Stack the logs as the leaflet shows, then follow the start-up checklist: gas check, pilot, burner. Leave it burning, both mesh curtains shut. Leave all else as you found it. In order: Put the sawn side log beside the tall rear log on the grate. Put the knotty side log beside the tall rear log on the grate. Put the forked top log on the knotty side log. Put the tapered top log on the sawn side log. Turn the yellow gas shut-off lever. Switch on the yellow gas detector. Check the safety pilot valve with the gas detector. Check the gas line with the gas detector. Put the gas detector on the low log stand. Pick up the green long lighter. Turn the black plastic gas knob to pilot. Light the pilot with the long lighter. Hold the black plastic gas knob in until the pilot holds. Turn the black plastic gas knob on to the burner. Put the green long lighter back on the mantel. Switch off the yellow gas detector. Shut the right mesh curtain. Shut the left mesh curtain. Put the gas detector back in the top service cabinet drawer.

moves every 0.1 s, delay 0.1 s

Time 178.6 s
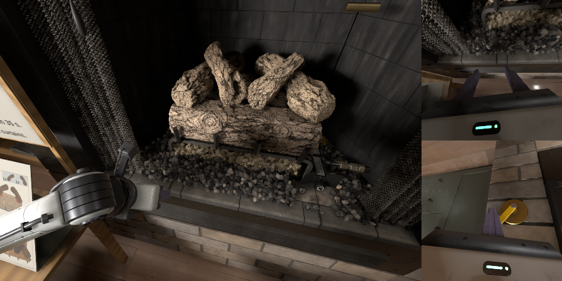C540 R688606284541569560417500556000e613587191 L460615331506581559600500490073e387582269 E506540

R483479508
R483483508
R486488506e499498497
R491493504
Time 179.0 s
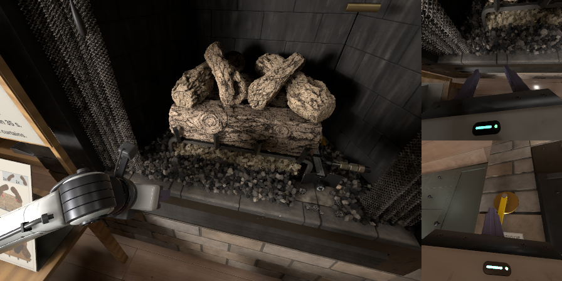C540 R682600286541568561417500556000e613587191 L460615331506581559600500490073e387582269 E506540

hold
hold
hold
R495488490
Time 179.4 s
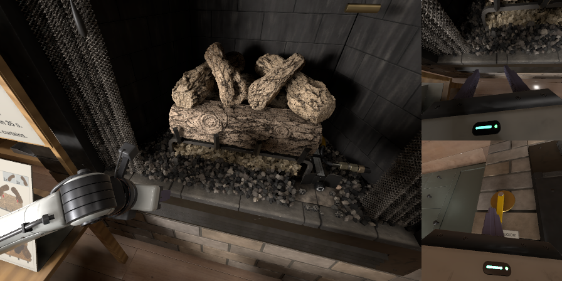C540 R681600287541568561417500556000e613587191 L460616331506581559600500490073e387582269 E506540

R490481478501499499500
R475493476499497500500
R459508483498494500500
R451517491498493500500
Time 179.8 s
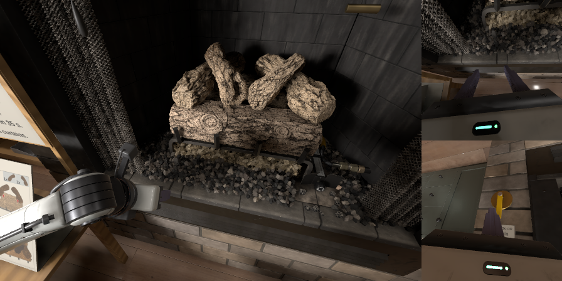C540 R675595280540567562416500554000e609588186 L460616331506581559600500490073e387582269 E506540

R450523499498494500500
R450527505499494500500
R451528508499494501500
R452528510499494501500
